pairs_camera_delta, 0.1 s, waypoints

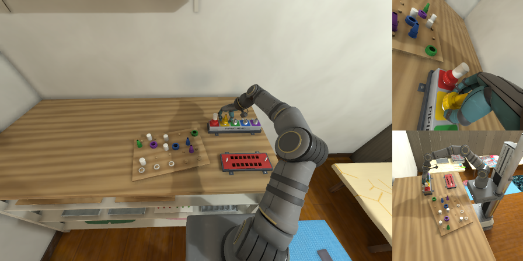R 155 -55 775, 0 70 72, -84 -39 38, 27, tips 13 19 104, 20 59 106, 6 59 105. Base. Camera 584, 0 -70 -72

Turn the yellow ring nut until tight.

position x=-1 y=+0 z=+0 rotation rx=-0.4 ry=+21.3 rz=+21.8 grip=-15 thumb thumb_x=+2 thumb_y=+13 thumb_z=-3 index index_x=-1 index_y=-8 index_z=-2 middle middle_x=+0 middle_y=-8 middle_z=-2 | base forward=+0 left=+0 turn_left=+0.0
